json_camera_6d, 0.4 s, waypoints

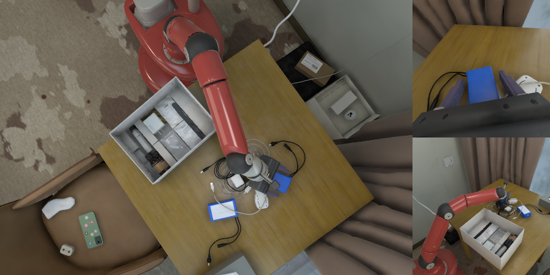R 250 152 1007, 69 37 62, -43 90 -7, 77. Camera 1050, 1 -7 -100
{"arm": {"position": [0.250, 0.152, 1.007], "rotation": [0.583, 0.220, -0.782, -0.429, 0.901, -0.067], "gripper": 0.077}}

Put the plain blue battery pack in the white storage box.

{"arm": {"position": [0.250, 0.152, 1.011], "rotation": [0.583, 0.222, -0.782, -0.432, 0.900, -0.067], "gripper": 0.037}}
